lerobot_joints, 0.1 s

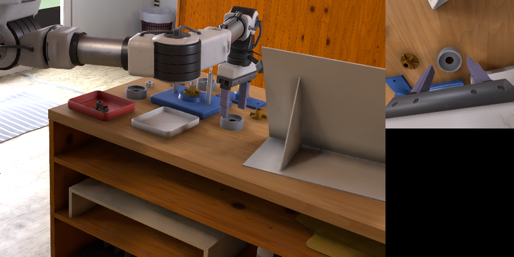R joints 50 93 -89 94 93 -91 -72, 782 -25 51, 0 1 -100, -90 -44 0, 72. Torso joints 578. Base. Camera -37 -1320 608, 44 81 -38, 89 -45 7
{"j1.pos": 49.6, "j2.pos": 92.7, "j3.pos": -88.8, "j4.pos": 93.6, "j5.pos": 93.2, "j6.pos": -90.9, "j7.pos": -72.1, "grip.pos": 66, "t1.pos": 578.1, "forward.pos": 0.0, "left.pos": 0.0, "turn_left.pos": 0.0}

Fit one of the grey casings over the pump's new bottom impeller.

{"j1.pos": 49.6, "j2.pos": 92.6, "j3.pos": -88.9, "j4.pos": 93.7, "j5.pos": 93.1, "j6.pos": -90.8, "j7.pos": -72.0, "grip.pos": 66, "t1.pos": 578.0, "forward.pos": 0.0, "left.pos": -0.3, "turn_left.pos": 0.0}
